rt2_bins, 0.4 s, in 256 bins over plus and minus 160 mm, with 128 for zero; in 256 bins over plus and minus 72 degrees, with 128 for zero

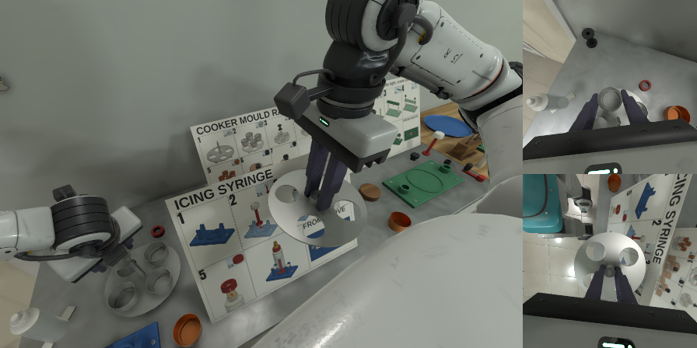R 279 -265 1079, 0 0 -100, 99 -16 0, 24. L 516 104 888, 42 17 -89, 38 -93 0, 53. Base. Camera 138 -47 1361, 59 -41 -69, -57 -82 0

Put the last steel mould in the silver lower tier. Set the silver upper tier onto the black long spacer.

0 128 128 128 128 128 128 225 128 129 105 128 128 128 165 128 128 128
